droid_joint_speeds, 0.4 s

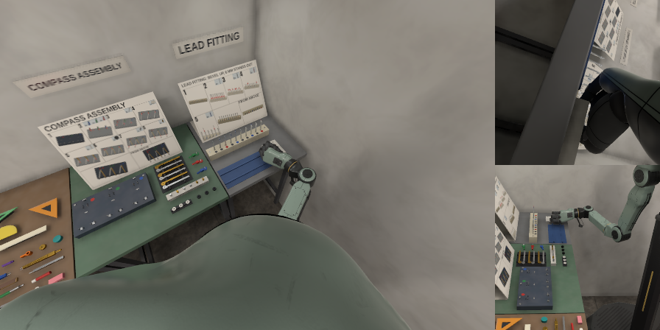R joints 16 10 86 82 -71 -154, 693 55 834, 93 28 -25, -24 95 18, 0, tips 22 49 128, 26 62 130, 8 52 81, -13 49 72. Torso joints 563. Base. Head 14 56. Camera 99 17 1531, 54 14 -83, 25 -97 0

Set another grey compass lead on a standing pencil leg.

[-0.15, -0.01, 0.44, -0.39, -0.03, 0.73, 1.00, -0.001, -0.003, 0.002, 0.001, 0.003, 0.003, 0.000, 0.003, 0.002, 0.000, 0.002, 0.000, 0.000, 0.000, 0.000, 0.000, 0.00, 0.00]
